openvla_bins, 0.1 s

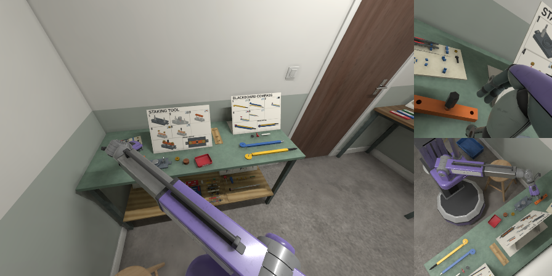R -446 95 883, -15 65 74, 17 -72 67, 44, tips 15 17 122, 24 77 123, 6 76 123, -9 32 79, -18 32 70. Base. Head -10 41. Camera 1544, 0 -76 -66

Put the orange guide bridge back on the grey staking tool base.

122 127 129 124 122 113 107 128 130 127 128 126 128 128 126 128 128 127 127 128 128 128 128 128 128 128 128
